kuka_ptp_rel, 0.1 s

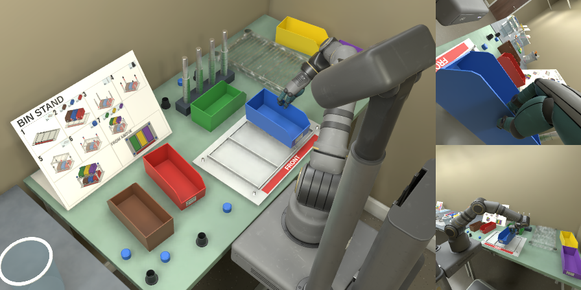R joints 69 45 13 76 30 91 -147, 356 -294 125, 24 15 -96, 18 96 20, 0, tips 11 34 103, 18 41 105, 3 45 105. Torso joints 579. Base. Camera -201 671 1146, 44 -51 -74, -75 -66 1

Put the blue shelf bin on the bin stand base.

PTP_REL {A1 -1.23, A2 0.52, A3 0.43, A4 -0.11, A5 -1.29, A6 0.59, A7 -0.79}
